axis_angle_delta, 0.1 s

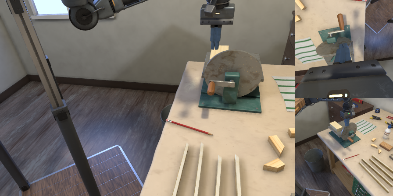R 606 -476 243, 0 1 -100, -71 71 0, 1. Camera 107 -1017 548, 33 75 -57, 88 -46 -11

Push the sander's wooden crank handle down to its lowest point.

position: -3.8 -3.5 -1.7; rotation: -0.90 0.29 -0.32 0.2; gripper: 0.0
